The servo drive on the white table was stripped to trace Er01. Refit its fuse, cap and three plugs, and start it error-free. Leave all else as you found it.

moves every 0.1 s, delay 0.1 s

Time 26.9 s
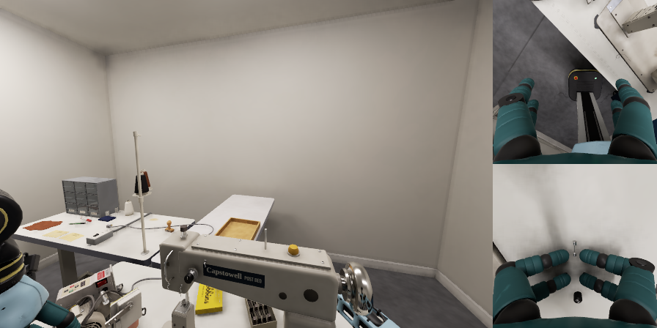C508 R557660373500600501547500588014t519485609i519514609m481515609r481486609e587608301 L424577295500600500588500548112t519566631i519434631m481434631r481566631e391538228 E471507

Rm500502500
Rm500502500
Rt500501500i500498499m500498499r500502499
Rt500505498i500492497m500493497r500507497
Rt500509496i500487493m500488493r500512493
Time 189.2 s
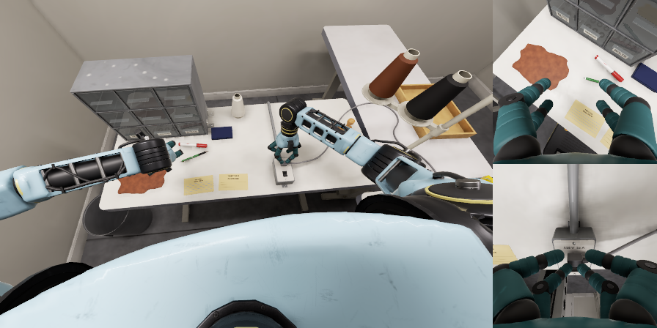C565 R539661333503596472600500510024t519480609i519520609m481512632r481488632e587594291 L428632317465584541576500565068t518542631i519458631m481458631r481542631e384567257 E488565

R501511496r500505499
hold
R502508496
hold
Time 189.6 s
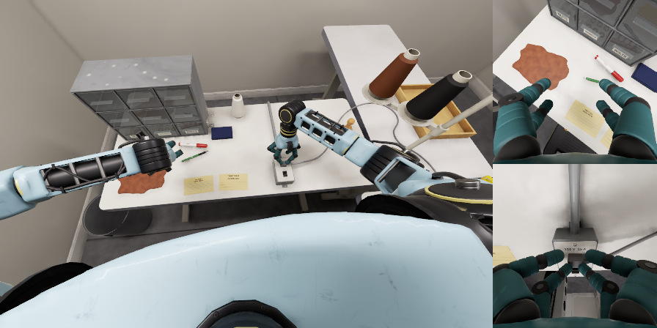C565 R539662332503596472600500510024t519480609i519520609m481513632r481489632e586595291 L428632317465584541576500565068t518542631i519458631m481458631r481542631e384567257 E488565

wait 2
R502509497
R502510497
hold
R502508497
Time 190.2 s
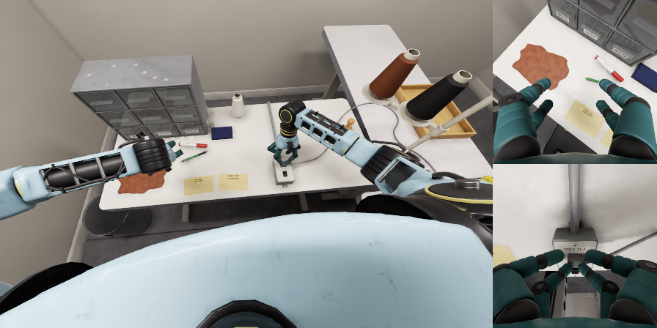C565 R539662332503596472600500510024t519480609i519520609m481513632r481488632e587595291 L428632317465584541576500565068t518542631i519458631m481458631r481542631e384567257 E488565

R502498497
R503486496e509494500
R508472492501503500500
R516461486501506500500
R533459473502513499500
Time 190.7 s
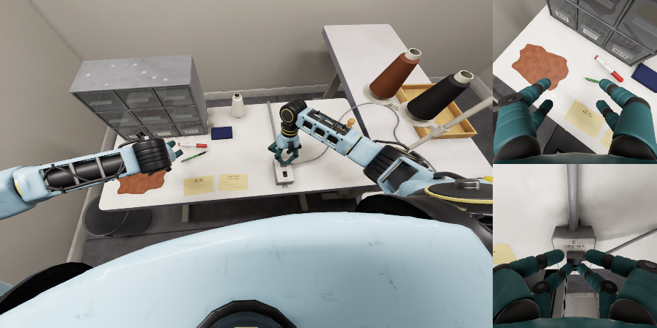C565 R540659331503596472600500509024t519480609i519520609m481510632r481491631e589594289 L428632316465584541576500565068t518542631i519458631m481458631r481542631e384567256 E488565

R549463460502520498500
R562467451502525498500
R567470447502528498500
R566471447501527498500
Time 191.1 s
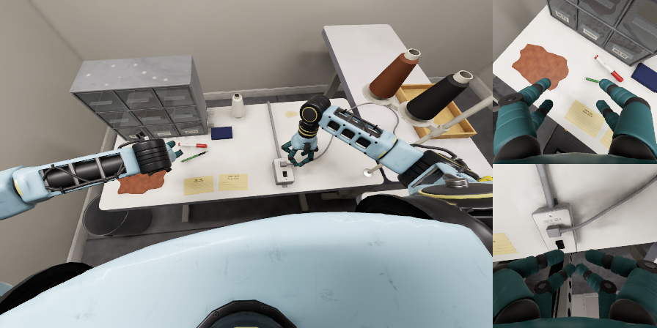C565 R552647322499597475600499491024t519480609i519520609m481509631r481493631e605586280 L428632316465584541576500565068t518542631i519458631m481458631r481542631e384567257 E488565

R562472449501526497500
R561473449500525497500e521345489
R563474449500527497500
R569476449501531498500
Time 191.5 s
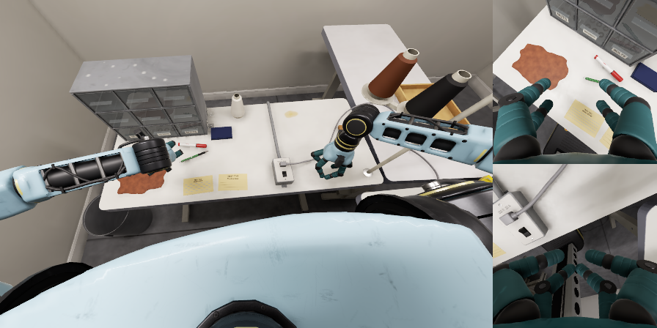C565 R571640307495598479593497464024t519480609i519520609m481509631r481493631e622550270 L428632317465584541576500565068t518542631i519458631m481458631r481542631e383567257 E488565

R576479450503534497500
R580483451504536497500
R582488452504536496500
R582491454503535496500
